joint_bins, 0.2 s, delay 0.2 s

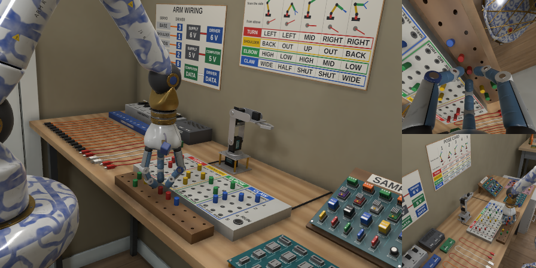R joints -7 23 -6 123 4 34 -123, 436 8 32, 0 0 -100, -50 86 0, 22, tips 0 -19 146, 16 10 146, -16 10 146. Torso joints 502. Base. Camera -33 -687 415, 62 73 -29, 78 -63 7

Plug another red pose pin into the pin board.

129 132 129 130 129 122 127 20 128 129 128 127 127 128 129 127 128 128 128 128 128
